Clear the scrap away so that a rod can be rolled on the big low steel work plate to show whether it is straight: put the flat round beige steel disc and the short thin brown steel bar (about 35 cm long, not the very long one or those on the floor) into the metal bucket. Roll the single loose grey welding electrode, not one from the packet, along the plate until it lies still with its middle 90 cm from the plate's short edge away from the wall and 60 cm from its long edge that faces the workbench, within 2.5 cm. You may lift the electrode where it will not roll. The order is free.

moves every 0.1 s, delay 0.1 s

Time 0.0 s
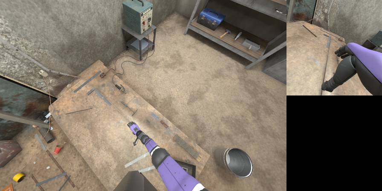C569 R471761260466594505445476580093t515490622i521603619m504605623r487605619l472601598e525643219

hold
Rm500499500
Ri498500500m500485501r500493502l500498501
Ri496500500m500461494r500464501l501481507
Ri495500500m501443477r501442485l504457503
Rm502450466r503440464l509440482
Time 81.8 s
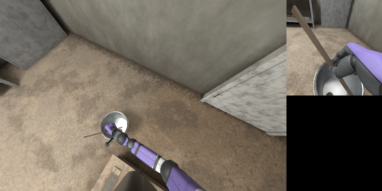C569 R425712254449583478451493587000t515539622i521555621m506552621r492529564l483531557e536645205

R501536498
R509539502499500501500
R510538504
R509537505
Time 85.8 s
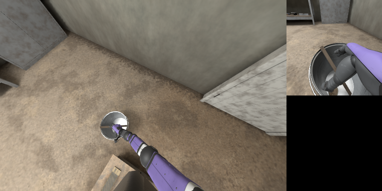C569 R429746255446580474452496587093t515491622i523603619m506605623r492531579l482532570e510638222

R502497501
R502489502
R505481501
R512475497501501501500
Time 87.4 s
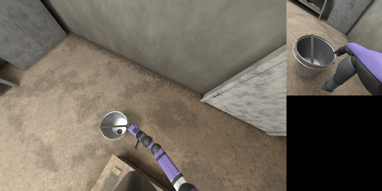C569 R478726256479597508429479567093t515491622i523603619m506605623r492531579l482532570e555641182

R546499495513488480500
R540499494511489482500
R531498494508490486500
R519498496505494491500
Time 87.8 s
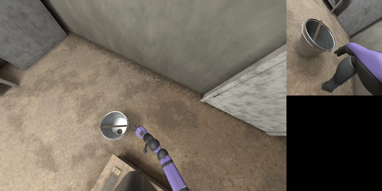C569 R497726254503597523415490551093t515490622i523603619m506605623r492531579l482532570e555637169

R507499498
R502500500501499499500
hold
hold
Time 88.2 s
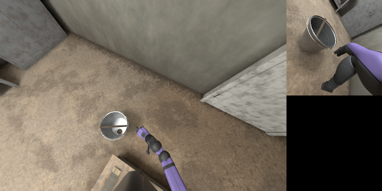C569 R501725253507596527412493547093t515490622i523603619m506605623r492531579l482532570e553636165

hold
hold
hold
R501500500
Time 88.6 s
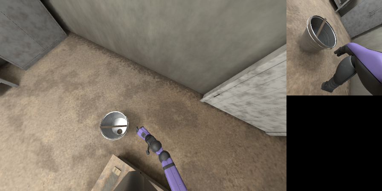C569 R501725253507596527412493548093t515490622i523603619m506605623r492531579l482532570e553636165

R502500500
hold
hold
hold
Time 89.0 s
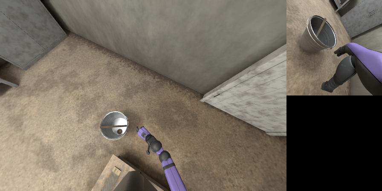C569 R501725253507596527412493548093t515490622i523603619m506605623r492531579l482532570e552636164

Rm500499500
Ri498501500m499485501
Ri495501499m498461494
Ri493500499m499443476
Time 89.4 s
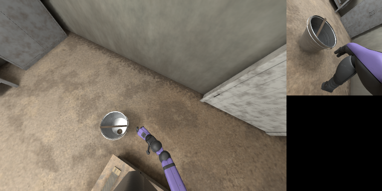C569 R501725253507596527412493548093t515490622i522603619m506595624r492531579l482532570e552636164

Rm501450466
Rm501472471
Rm501490485
Rm501497494
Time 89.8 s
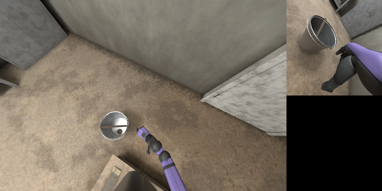C569 R501725253507596527412493548065t515490622i516603618m506538590r492531579l482532570e552636164

hold
B500501499
B499505496
B498510492
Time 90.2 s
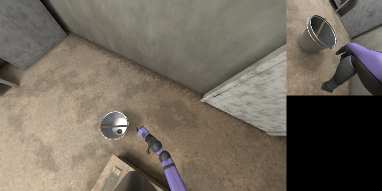C569 R501725253507596527412493548064t515490622i516603618m507536587r492531579l482532570e552636165

B496517487
B495523483
B494528478
B492533474
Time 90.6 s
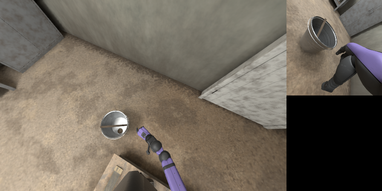C569 R501725253507596527412493548064t515490622i516603618m507536587r492531579l482532570e553636166

B489539470
B487544467
B485548463
B482552460
